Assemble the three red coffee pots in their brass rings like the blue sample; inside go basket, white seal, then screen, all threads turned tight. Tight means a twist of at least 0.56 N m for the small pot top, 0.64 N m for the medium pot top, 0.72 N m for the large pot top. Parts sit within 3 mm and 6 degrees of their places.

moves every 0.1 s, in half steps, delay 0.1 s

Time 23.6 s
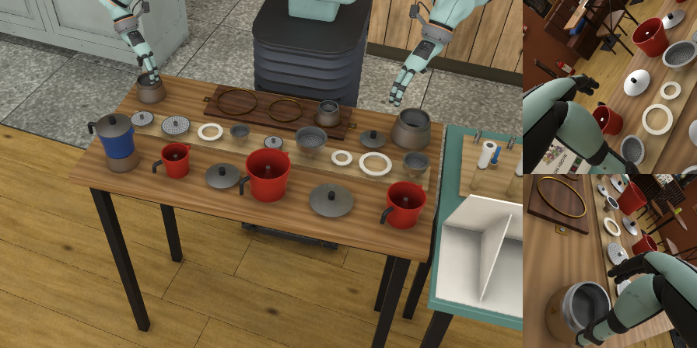C546 R416729562500600500556500417077t513495605i518584606m504584605e394653645 L575694500500600500561500579081t513531589i518390590m503389591e648648563

R501516502
R501502502
hold
Rt500503500i500498500m500498500
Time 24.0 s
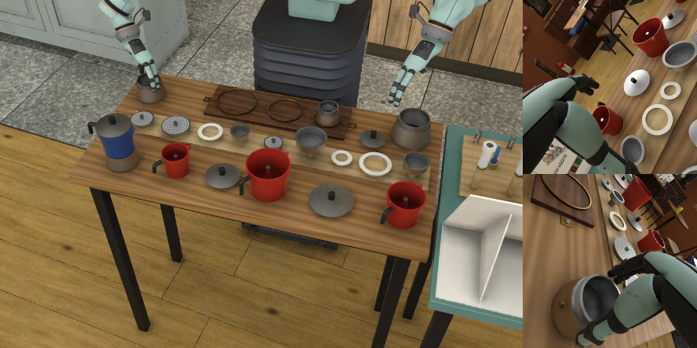C546 R416732562500600500556500417076t513495605i518584606m504584605e394656645 L575694500500600500561500579081t513531589i518390590m503389591e648648563

Rt500508500i500493500m500492500
Rt500511500i500489500m500488500
Rt500503500i500498500m500500499
Rt500505500i499498500m500499500
Rt500512500i499494500m500497500
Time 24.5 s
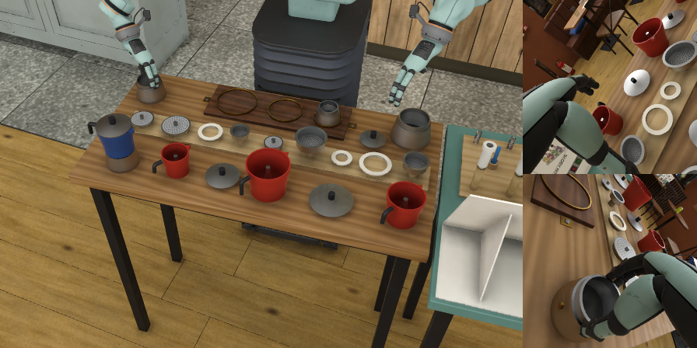C546 R416732562500600500556500417062t513503605i518577606m504578605e394656645 L575694500500600500561500579081t513531589i518390590m503389591e648648563

Rt501520499i499489500m500493500
Ri500489500
R502492501t501519498i500487499m500493499
R504474501m500492499
R512454499
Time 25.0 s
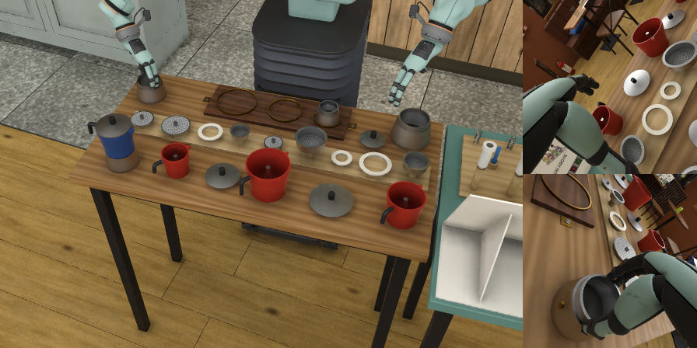C546 R416731562500600500556500417057t513506605i518575606m503575605e394654645 L575694500500600500561500579081t513531589i518390590m503389591e648648563

R541450492
R571456486
R589468483
R598480480
